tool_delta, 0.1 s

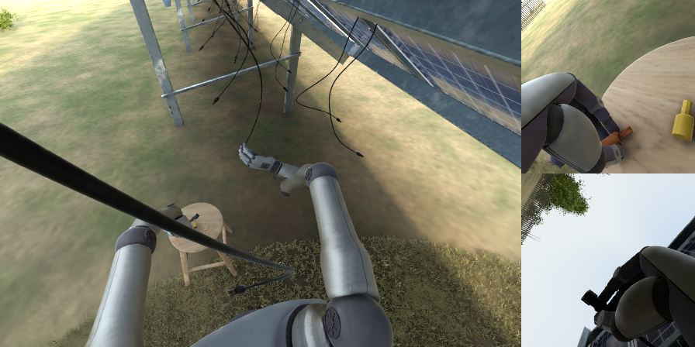R -74 610 718, -60 -21 77, -68 -37 -63, 10, tips 18 42 136, 24 69 138, 6 68 139, -13 62 134. L -420 978 480, 0 100 0, 86 0 -52, 12, tips 16 -33 137, 23 -61 138, 6 -60 138, -11 -28 70. Camera 1444, 0 73 68, 100 0 0

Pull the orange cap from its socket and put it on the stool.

R500500500500500500490t503530487i498479492m500488495r500499500 L500500500500500500488t500491498i500504498m500505497r500500501
